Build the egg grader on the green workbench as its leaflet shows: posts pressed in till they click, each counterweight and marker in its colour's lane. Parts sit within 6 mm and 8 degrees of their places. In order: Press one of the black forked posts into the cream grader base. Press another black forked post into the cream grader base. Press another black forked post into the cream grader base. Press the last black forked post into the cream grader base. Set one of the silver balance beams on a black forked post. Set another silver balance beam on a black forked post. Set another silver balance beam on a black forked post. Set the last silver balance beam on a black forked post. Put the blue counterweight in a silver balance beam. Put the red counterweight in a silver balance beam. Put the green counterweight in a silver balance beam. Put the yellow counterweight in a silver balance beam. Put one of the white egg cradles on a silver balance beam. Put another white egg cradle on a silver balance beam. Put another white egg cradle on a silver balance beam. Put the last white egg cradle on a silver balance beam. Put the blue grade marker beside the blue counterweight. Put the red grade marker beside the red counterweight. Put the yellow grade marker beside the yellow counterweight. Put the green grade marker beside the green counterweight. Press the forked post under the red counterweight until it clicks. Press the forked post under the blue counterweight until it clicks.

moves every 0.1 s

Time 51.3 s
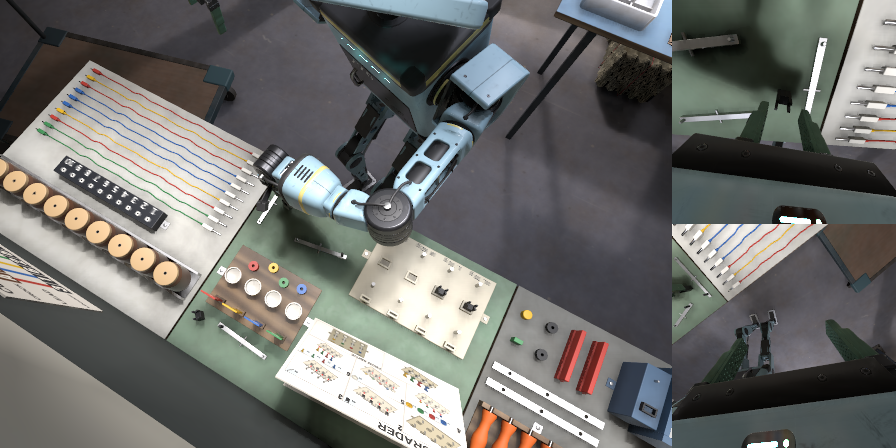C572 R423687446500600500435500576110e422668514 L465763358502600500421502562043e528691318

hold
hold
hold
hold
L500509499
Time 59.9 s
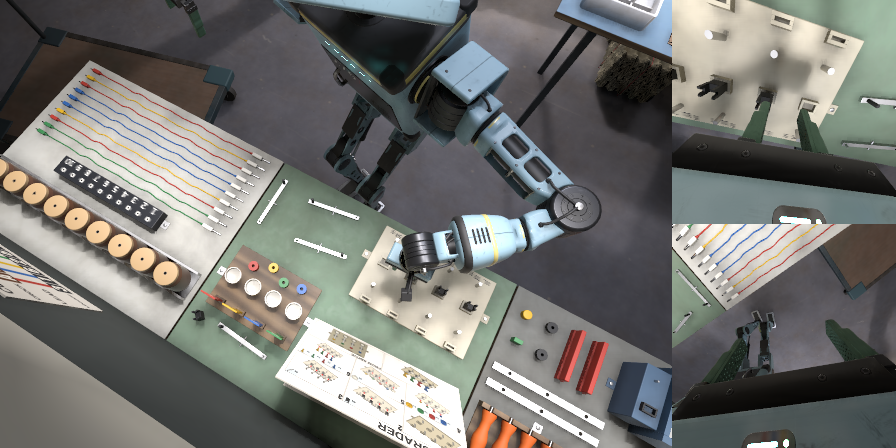C572 R411687444500600500433500574110e408668512 L545757304501600500412501547040e619691321

B530470513
B533467515
B535466516
B537464516
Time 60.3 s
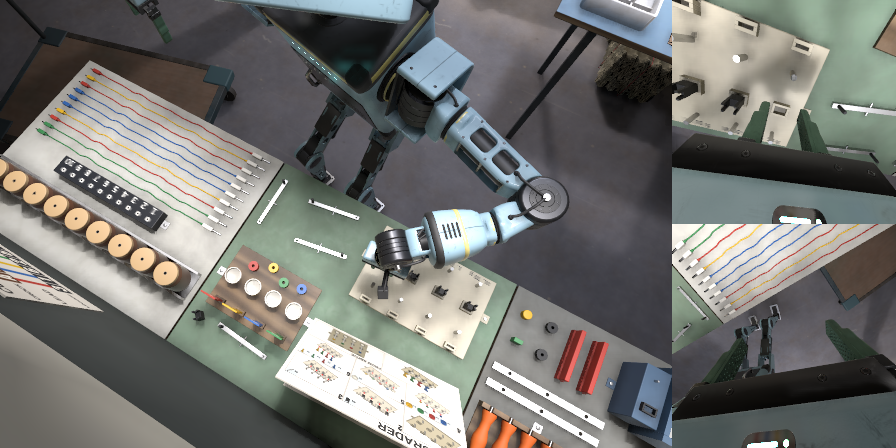C572 R391687439500600500429500571110e386668507 L532757305502600500410501543040e604691326

B537464516
B537464516
B535465516
B534466515
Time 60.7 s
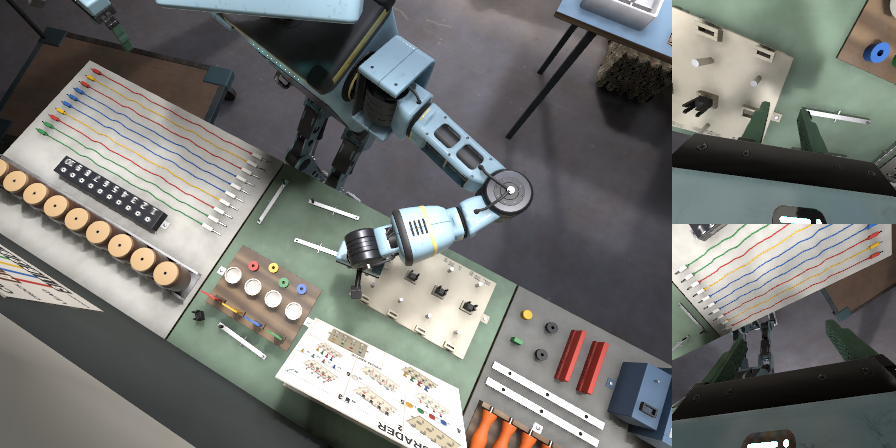C572 R366687432500600500426500567110e360668500 L514757306502600501407501538040e588691330

B531469513
B528472512
B525475511
B521479510
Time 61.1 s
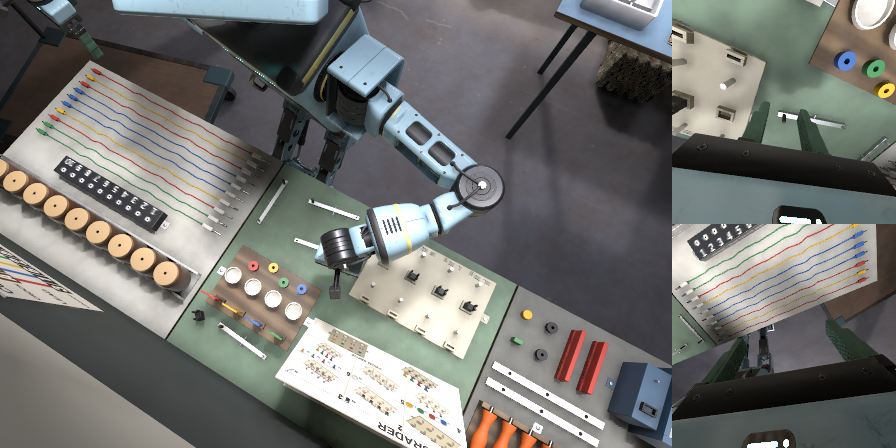C572 R350687426500600500423500564110e340668494 L502757306502600501406501535040e574691332

B517484507
B512489505
B506493503
hold
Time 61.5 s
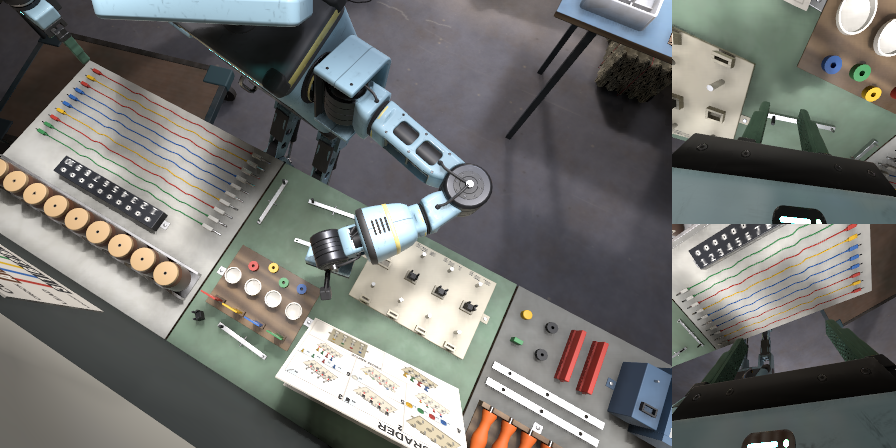C572 R343687424501600500422501563110e332668491 L497757306502600501406501533040e568691333

hold
hold
hold
hold
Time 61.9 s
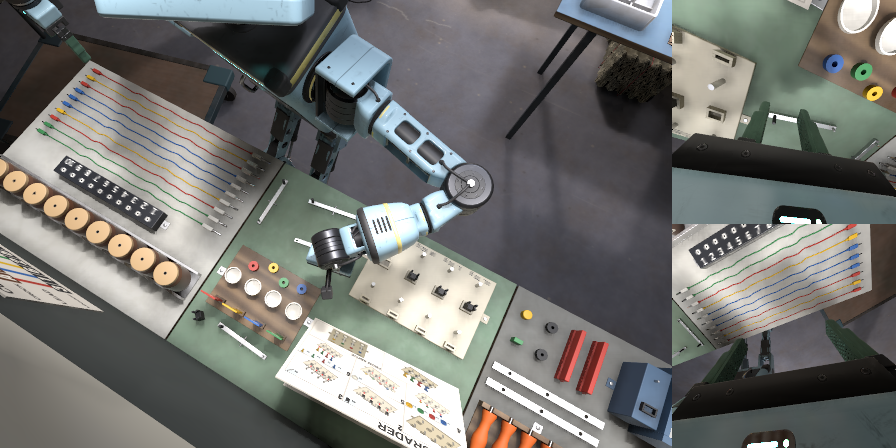C572 R344687424500600500422500563110e332668491 L498757306502600501406501533040e568691334

hold
hold
hold
hold
L498487499500501500503
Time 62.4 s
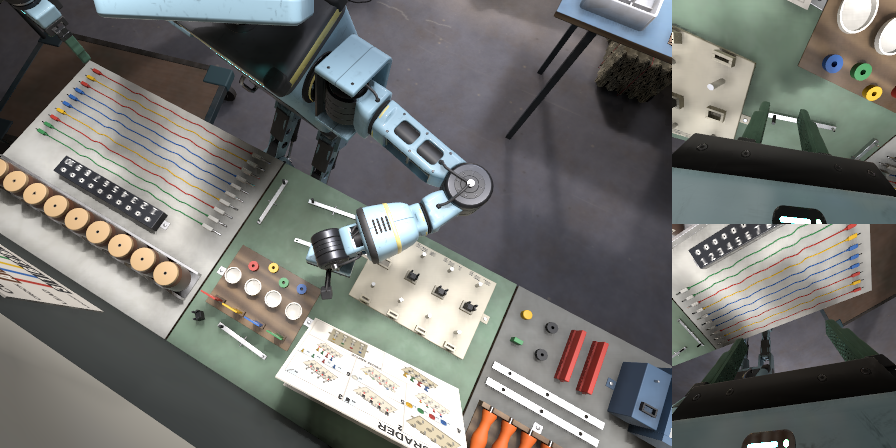C572 R344687424500600500422500563110e332668491 L498756306502600501406501533040e568691334

L495474498
L486467496500503500500
L476464493500506500500
L463468489500511500500
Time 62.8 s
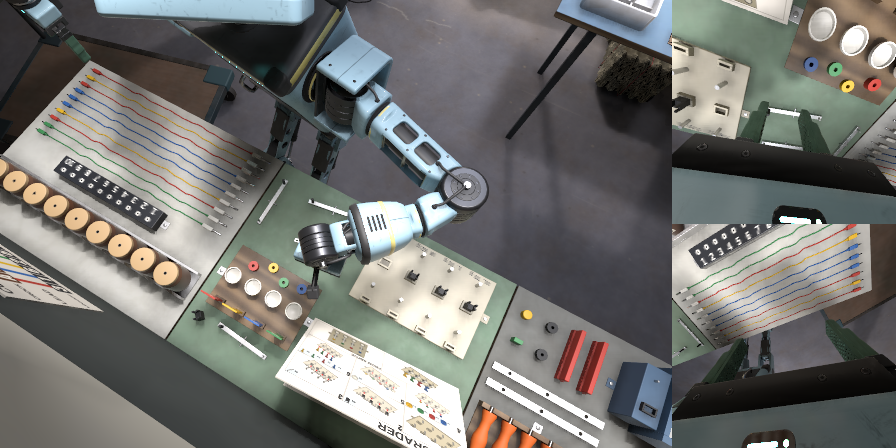C572 R344687424500600500422500563110e332668491 L490741303501600500408501540043e564689330

L454474485501514500500
L448482483501515500500e452486468
L445488482500516500500
L444493482499517500500
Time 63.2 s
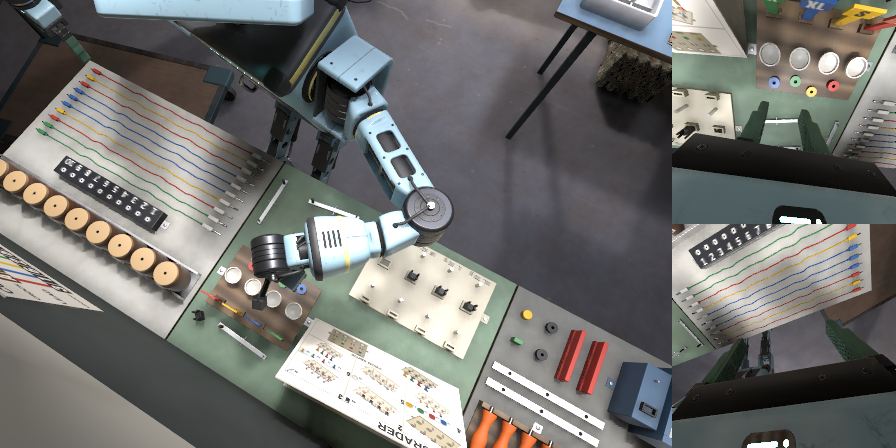C572 R344687424500600500422500563110e332668491 L470735297502600501418501558043e544683316

L443497482500517500500
L443501481500517501500
L443504481499517501500e443497488
L444507482499517501500e441498492
